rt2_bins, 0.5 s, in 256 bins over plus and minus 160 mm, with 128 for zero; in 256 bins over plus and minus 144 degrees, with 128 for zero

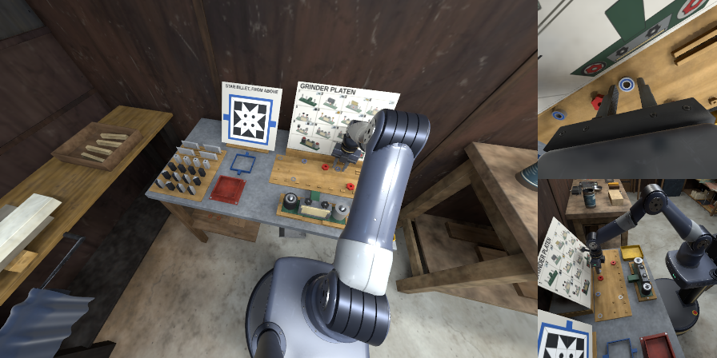R 634 -39 30, 0 0 -100, -26 -96 0, 36. Base. Camera 13 170 703, 57 13 -81, 22 -97 0

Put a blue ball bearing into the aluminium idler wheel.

0 128 128 125 128 128 128 204 128 128 128
